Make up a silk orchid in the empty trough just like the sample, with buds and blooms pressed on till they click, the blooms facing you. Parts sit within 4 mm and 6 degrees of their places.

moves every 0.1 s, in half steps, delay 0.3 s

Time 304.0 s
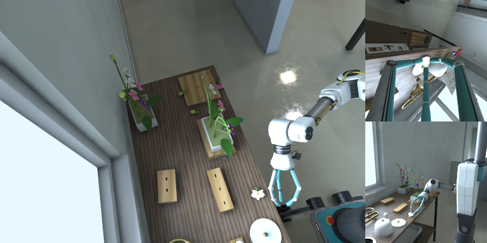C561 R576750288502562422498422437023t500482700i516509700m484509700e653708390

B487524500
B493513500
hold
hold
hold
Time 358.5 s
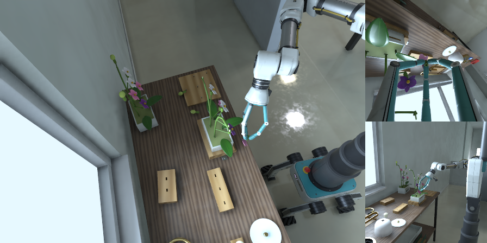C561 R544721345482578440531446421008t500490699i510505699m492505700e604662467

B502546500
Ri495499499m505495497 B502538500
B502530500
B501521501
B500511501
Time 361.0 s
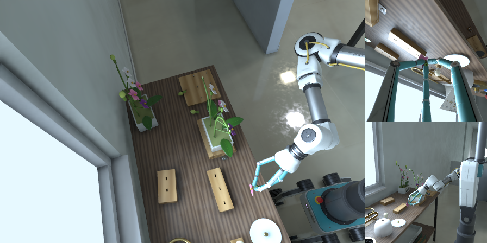C561 R551744304438571468551507414008t500490699i510505700m492505699e608686416

R524550499518500524500
R512538498
R504526499
R502518500
hold
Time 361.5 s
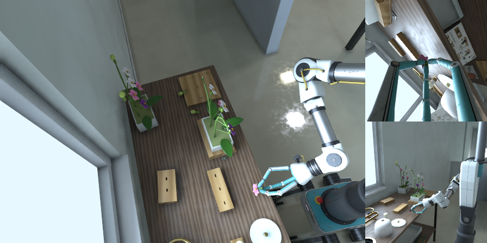C561 R557757305421558481546535418007t500490699i509505699m492505699e610700408

R502504498
hold
hold
hold
Ri496499499m503497499
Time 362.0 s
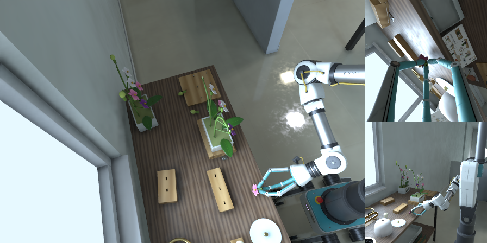C561 R557760305421558481546536419007t500490699i509505699m492505699e611702407

Rt500501500i499499500m501499500
Rt500499500i501500500m500501500
Ri501500500m499501500
Rt500498500i502501500
Rt500497500i502501500m498501500
Rt500495500i504503500m495503500
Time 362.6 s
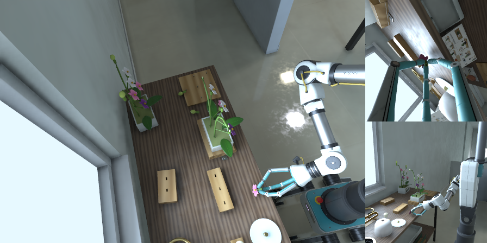C561 R557760305421558481546536419009t500489700i510505700m491505700e611702407

Rt500495500i504503500m494503500
hold
hold
R504496499
R519484503
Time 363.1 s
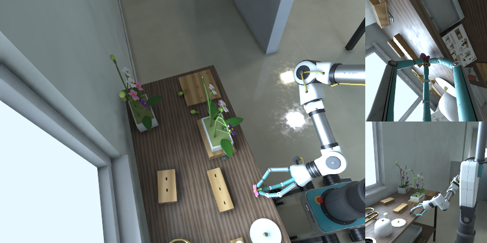C561 R557760305421558481546536419020t500483699i514508700m486508700e611702407

R538472509
R552462511
R558460512
R550464509
R537470507
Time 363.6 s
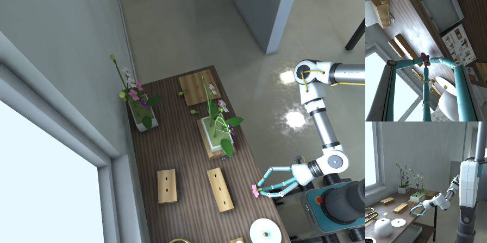C561 R560758306421558481546536419023t500482700i516509700m484509700e612702407

R523482505
hold
R506496499
hold
hold
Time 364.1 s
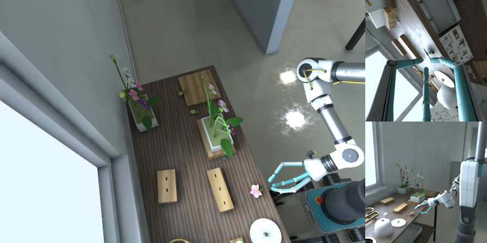C561 R569752308421558481546536419023t500482700i516509700m484509700e615702410

hold
R487498496503500479500t500498500i502501500m498501500e478472505
R471498494506500457500t500492500i507504500m494504500
R458496492508500440500t500487500i511506500m489506500
R458496490507500434500t500484500i514508500m486508500
R460496491507500434500t500488500i511506500m489507500
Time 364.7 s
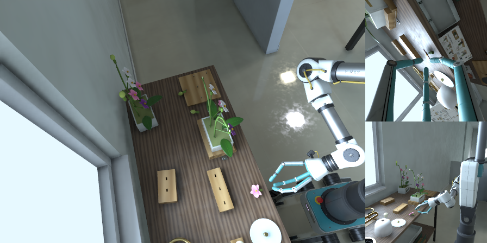C561 R569752308422560481547535419024t500482700i516509700m484509700e614702410

R460496491509500432500m493504500
R458498490509502432500
R458500490511502432500
R458502488511502432500
R458502490511502432500
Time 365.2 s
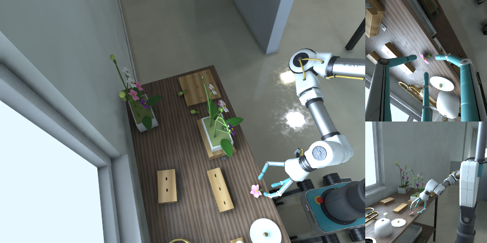C561 R561754307460591486559514420062t500463700i532518700m468519700e599686406

R458502488511502432500
R458504488511502434500
R458504488511502434500
R460506488513502436500
R462506489512502442500
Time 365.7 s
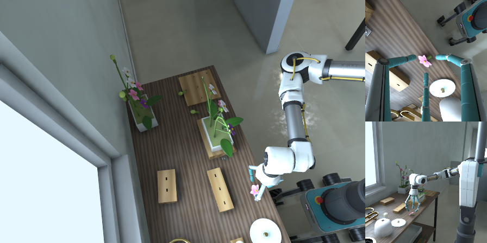C561 R554756306503600494559493419062t500462700i532519700m467519700e588680395

R470508490511502452500
R477506495509502464500
R486504498507500475500
R494500499504500485500
hold
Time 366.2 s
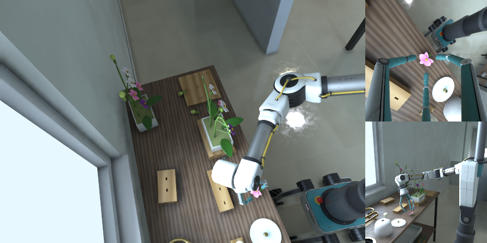C561 R548757304546589501551475417062t500462700i533518700m467519700e578679369

hold
hold
R502498500
hold
hold
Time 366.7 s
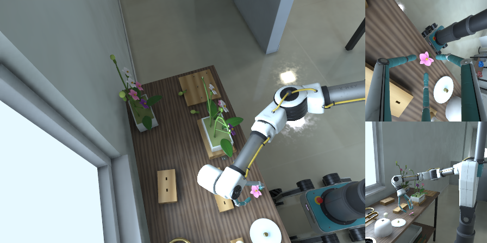C561 R547757304557582504547471417062t500462700i533518700m467519700e576679359

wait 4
R505506495500488500500e497494482
R507514493500476502500e494488471
R517520494500474502500e495488478
R528522496e497496496
R532520499500492500500
R533518501
R526514500
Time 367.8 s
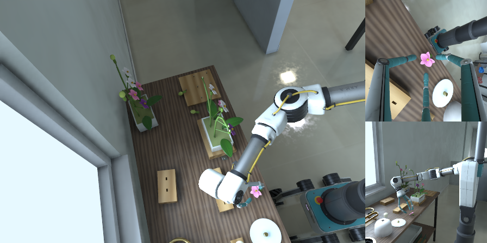C561 R547759304555583509555472422062t500462700i533518700m467519700e576678356

R520508501
R512504500
hold
hold
Rt500503500i497499500m503498500
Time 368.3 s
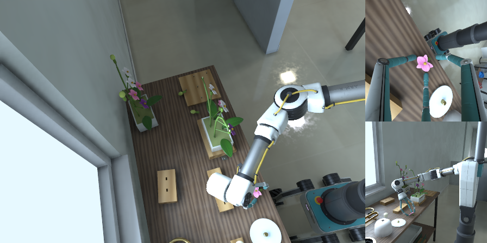C561 R553763304555583511558472424062t500462700i533518700m467519700e576679359

Rt500505500i495498500m505497500
Rt500505500
Rt500505500i495497500m505497500
Rt500501500i495497500m501500500
Ri495497500
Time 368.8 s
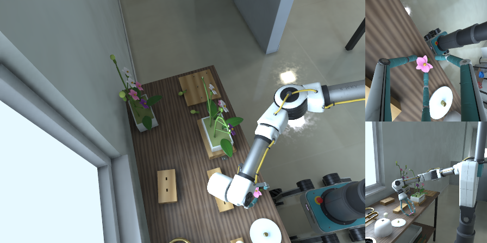C561 R553764304555583511558472423055t500466700i529517700m470517700e576679360

Rt500499500i495497500
Ri495497500
Ri495497500
Rt500503499i497498499m504497499
R502492498
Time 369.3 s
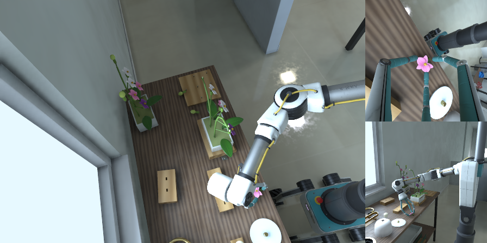C561 R553764304555583511558472423049t500467700i522513700m471518700e576679360

R500470498
R496446499m503498499
R494436499e487458508
R495442497e486452504
R497460496e488462498
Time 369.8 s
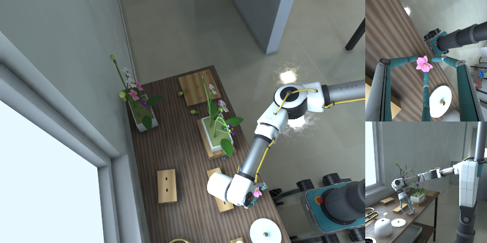C561 R553761304555583511558472423048t500467699i521512700m472517700e576679360

hold
R502492500
hold
hold
hold
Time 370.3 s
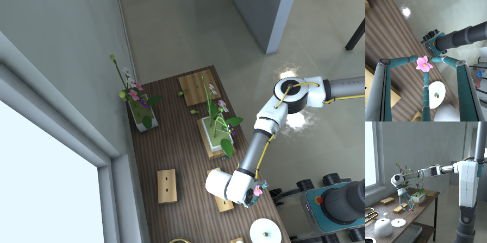C561 R552753304555583511558472424047t500467699i521512700m472517699e574671361

R495452519495498521500e501450564
R490410542488498542500e508414626
R486374559484498559500e526398666
R491368564480498561500e544414666
R489366562481498563500
R486368561483498563500m503500500
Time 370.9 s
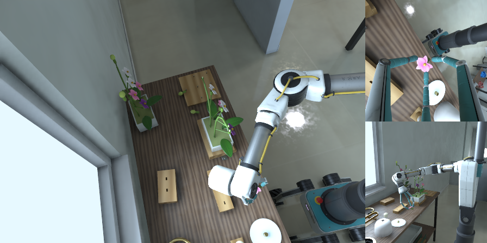C561 R550747306546588509561476425047t500467699i521512700m472516699e574664370

R486370561485496563500e575464629
R485372563485496563500
R481378567485496563500
R478382572485498563500
R477388578485498563500m502498499
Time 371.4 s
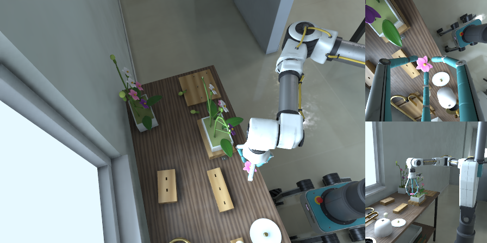C561 R543721320501600497569497427047t500468699i521512700m472517700e586649403

R475394580487498564500
R473404581489498562500
R472414577488498558500m502499500
R475436566491498550500i497499499
R481458551491498540500
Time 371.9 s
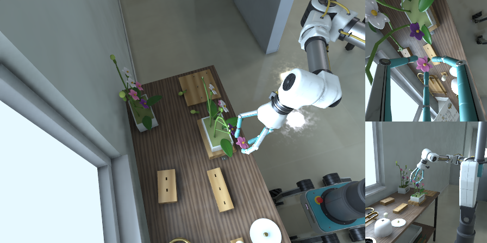C561 R535696335456589486566521428047t500468699i521512700m472517699e607647426

R488482532496498527500
R494500517498500516500
R499510506499500508500
R502514500
R502508500
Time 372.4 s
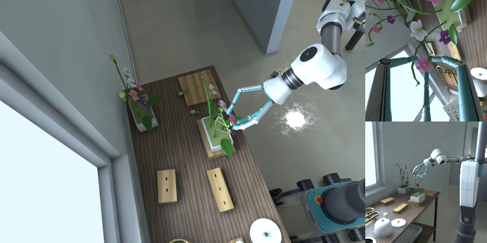C561 R528682348430568479557537427047t500468699i521513699m472517700e627648438

hold
hold
hold
hold
R504498497
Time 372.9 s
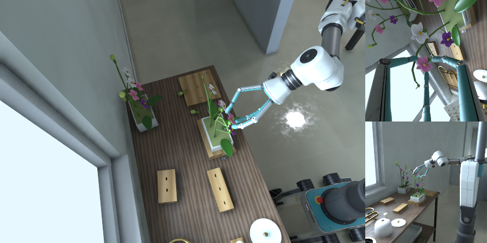C561 R527684349427565479556539426048t500467699i521513699m472518700e630648439

hold
hold
hold
R503502495500502502500
R503506493501504504500
R503506493
R503502495
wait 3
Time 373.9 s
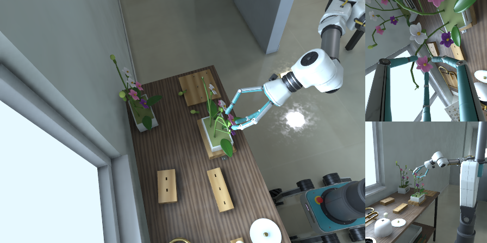C561 R527685349426564480554539426048t500467699i521513699m472518700e629649439

R502500498
R499502496498500500500
R499502496
R499502496
R499502496
hold
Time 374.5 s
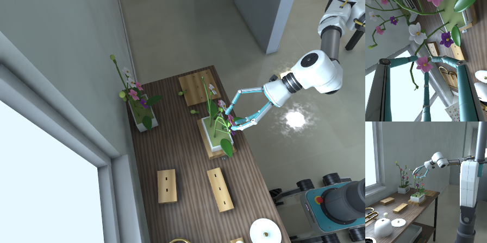C561 R527686349426564480554539425048t500467699i521513699m472518700e629649439

R499500496
R501500496
R501500496
hold
hold
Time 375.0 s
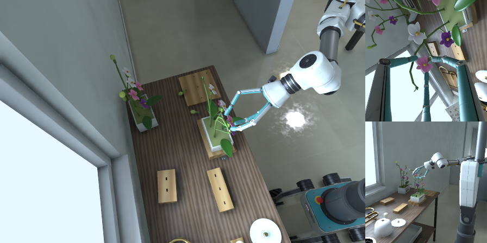C561 R526686348426564480554539425048t500467699i521513699m472518700e629649439

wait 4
R503496495
hold
hold
hold
R502498498502500500500m503497499
R502500498
hold
R504500499
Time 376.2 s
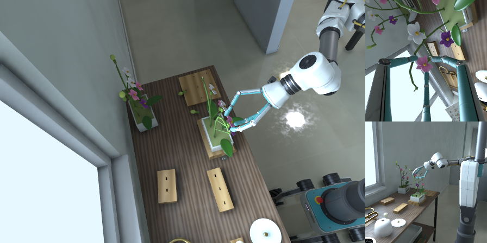C561 R526687348426564480554539425048t500467699i521513699m472518700e628650439

R504500499
hold
hold
hold
R504500497
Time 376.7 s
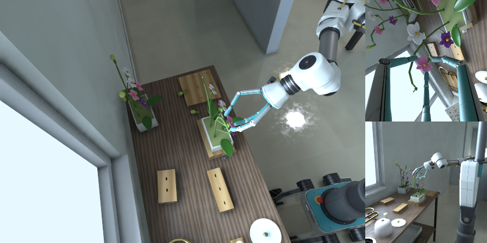C561 R526687348426564481554539425048t500467699i521513699m472517700e628650439

R504504497
R504506497
R502504498t500502500i498499499m503498499
Rt500501500i499500500m501499500
Rt500499500i501500500m499500500
Rt500499500i501501500m499501500
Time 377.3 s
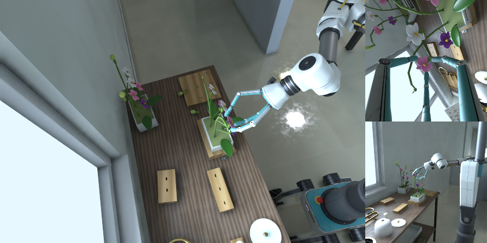C561 R526688348426564481554539425048t500467699i521513699m472517700e628650439

Rt500498500i502501500m498501500
Rt500497500i503502500m498501500
Rt500495500i506503500m496502500
Rt500497500i509505500m498501500
Rt500499500i508504500
Rt500501500
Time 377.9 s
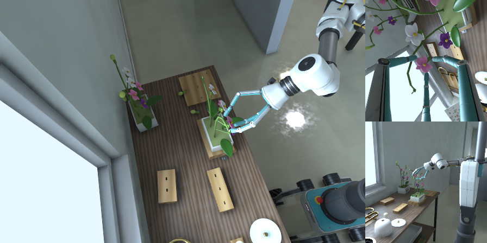C561 R526689348426564481554539425054t500464699i524514699m469519700e628650439

hold
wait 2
Re508510501
hold
Re506522499
hold
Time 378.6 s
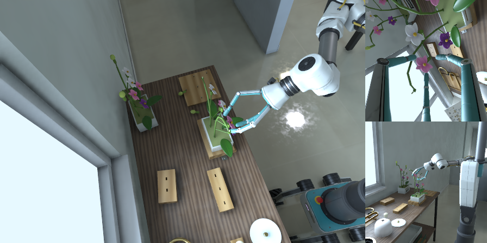C561 R526689348426564481554539425063t500462699i532519699m467519700e628650439

Re508522503
hold
Re508524503
Re504526497
Re506530499
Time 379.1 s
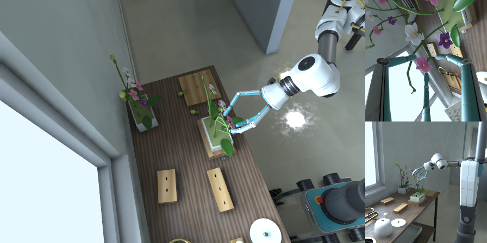C561 R526689348426564480554539425063t500462699i532519699m467519700e628654438

Re506530499
Re503532495
Re506538497
Re503544492
Re503550490
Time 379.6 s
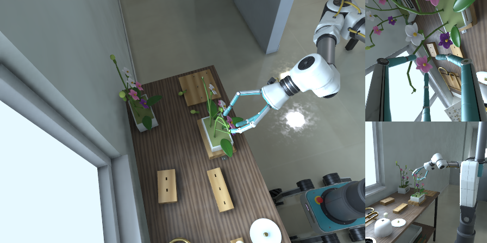C561 R526689348426564480554539426063t500462699i532519699m467519700e627660437

Re502558486
Re501568480
Re498578472
Re497584464
R506496499e499576466
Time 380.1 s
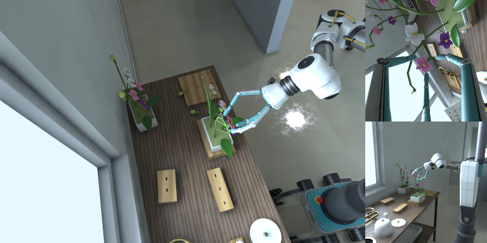C561 R526688348426564480554539426063t500462699i532519699m467519700e626671434

R514490500e505546481
R520482499502500502500e503540481
R520476499e492580447
R516484500e487608419
R510492501e490588431
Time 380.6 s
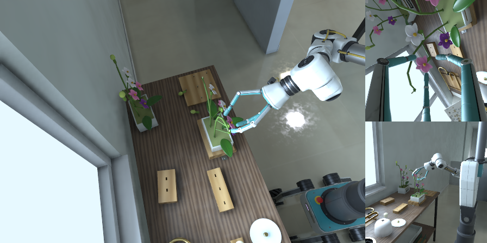C561 R527688348426564480554539425063t500462699i532519699m467519700e625687427

R508498501500502500500
R506496501500502500500
hold
hold
R497490494524480499500t500501500i499499500m501499500
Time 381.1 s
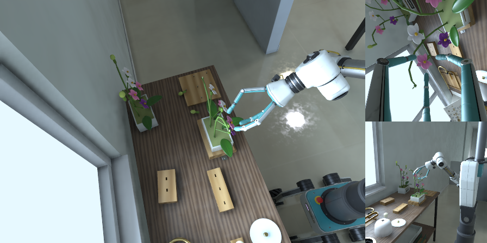C561 R530686349426564480554540426063t500462699i532519699m467519700e623702416

R493480493546462496500t500507500i494497500m506496500
R489474493562446495500t500512500i490494500m510493500e454408533
R489474493566440493500t500512500i490494500m510494500e451412523
R489474493566436493500t500512500i490494500m511494500e453420513
R489472495563434491500t500501500i499499500m502499500e454428504
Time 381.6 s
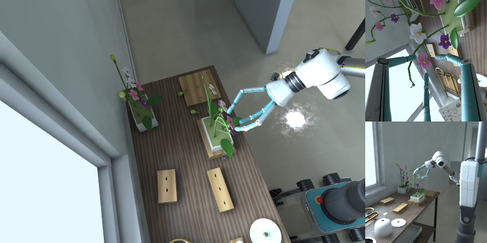C561 R529685349428567481560547436059t500464699i531518699m469518700e620697418

R489476493555438492500t500512496i484491495m516491494e462434503
R489480493548446493500t500502500i498499500m502499500e473432508
R489488493536458495500t500503501i498499501m502499501e483448508
R489492495524470497500t500502500i496498500m503498500
R491500495t500522491i471484487m528484487
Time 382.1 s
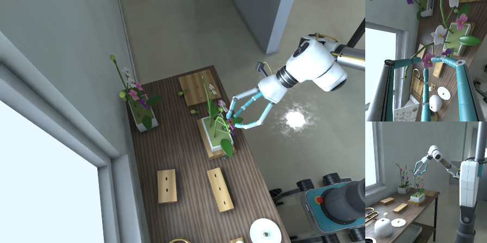C561 R527681348440579485580560494029t500479699i518510698m483510699e608680419

R491502495506492499500t500505499i494497498m506497498
R495502495t500493503i509505504m491505504
R497500496
R499500496
hold
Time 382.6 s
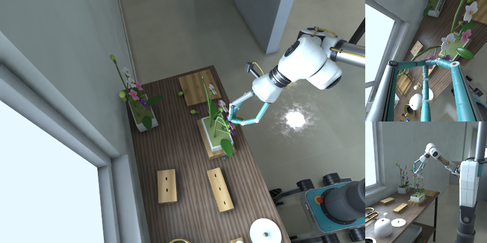C561 R525680347445583487580556522000t500492695i504502695m495502695e604674419

Ri501501500
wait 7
R504498499
R504502499
R506506499
R504506499
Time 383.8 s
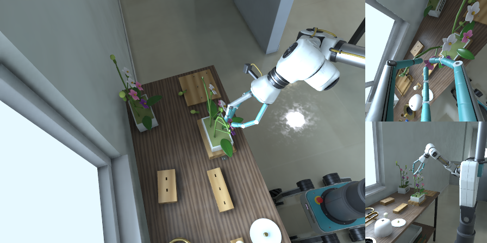C561 R524681347445583487580556522021t500483699i515509699m486508699e604674418

R504504499
R504504497
R504502497
R504504497
R502504498500500498500
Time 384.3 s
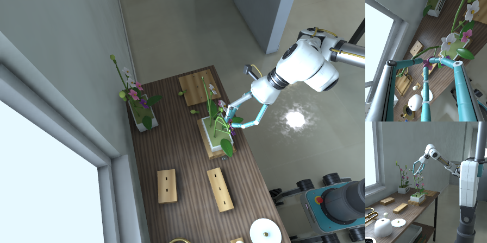C561 R524682347445583487580556522021t500483699i515509699m486508699e605674419

R502504500
R502504500
R504506499t500502500m499501500
R504508497
R502508498t500503500
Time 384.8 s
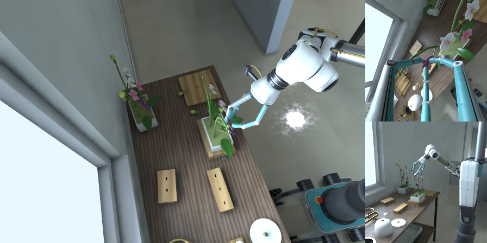C561 R524683347446583487580556522022t500481699i515509699m485508699e605675419

R502510498
R502510500m501499500
R502512500t500508498i493496498m507496498
R502512500t500510497i491495497m509495497
R502514500t500511497i490495497m510494497
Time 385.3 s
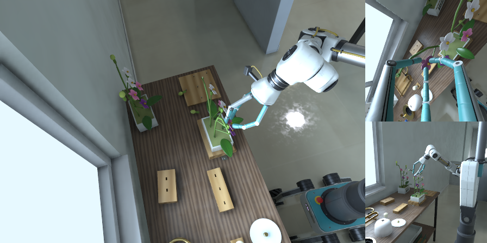C561 R525684347445583487580556522024t500480700i515508699m485509699e606675420

R500516500t500512496i492495497m509495497
R500516500499500496500
R500518500t500509497i500500501m501499500
R502518500499500494500t500507499i503502502m498501502
R502520498m497502502
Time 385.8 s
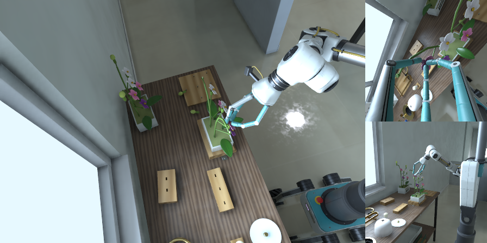C561 R525684347445582487579557522009t500480699i505503696m494504696e607675420

R502522498501500494500t500508498m498502501
R500522500501500494500t500508498i504503502m497503502
R500524500t500507498i505504502m496503502
R502524500501500492500t500509498i502503502m499502502
R502526500501500490500t500513497i498500500m503500500
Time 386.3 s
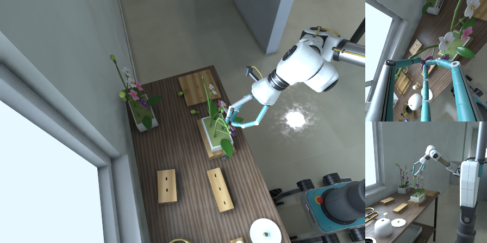C561 R525685347446583486580556521010t500479700i505502695m493502696e607675421

R502526500t500518495i493497498m508497498
R500528500t500519495i492496497m509497497
R500528500501500494500t500520494i491496497m510496496
R498530500t500519495m509496497
hold
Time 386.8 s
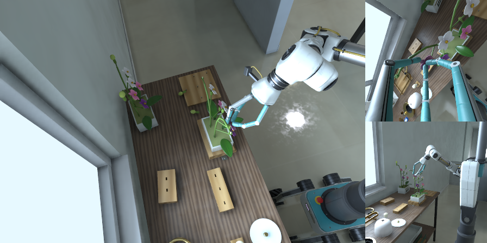C561 R526685347447584485581555521010t500478699i504502695m493502696e607675421

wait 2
Rt500520495i492496498m510496497
R498528500i493496498
R496524501t500514497i500500501m502500500
R496520499t500504499i511507504m492506503
R492512499505502495500t500499500i517510505m486510504
R492504501506502499500i519511505m484511505
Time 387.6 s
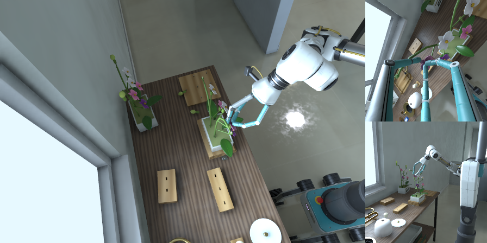C561 R526685347447583485581555521009t500478699i503501694m494502695e608675421

R498492500i518511505m486509504
R510478503504500499500i514508504m495503501
R527466504t500501500m499500500e506468517
R539460505t500507498i489493497m511493497e519456532
R541464504t500514495i475485492m521487493
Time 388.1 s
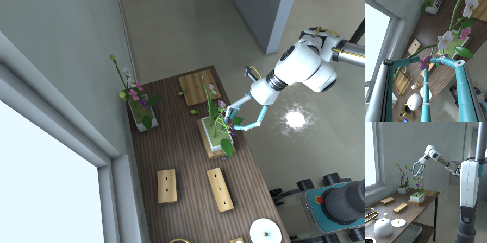C561 R525685348447584487581554522036t500474700i520512699m479513700e606675420

R533474503t500500501i498498499m500500501
Rt500495502i505503502m494504502
Rt500491503i511507504m488507504
Ri503502501
R504496497t500499500m498501500
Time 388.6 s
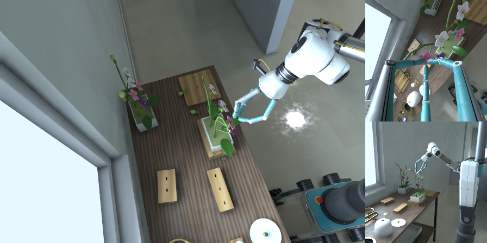C561 R531679349448584488581554523010t500485697i509505696m492505696e608668423

hold
hold
R504498497 B502497500
B508489500
B516479500
B524469500
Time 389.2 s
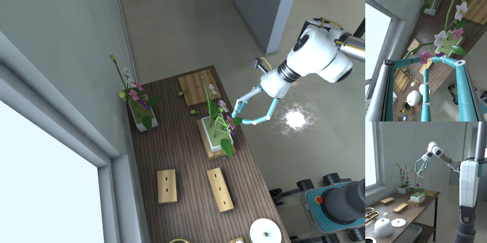C561 R532678350448584488581553522034t500477699i520512700m480512699e608668424

B530460500
B534454499
B537451499
B538450500
B538451500
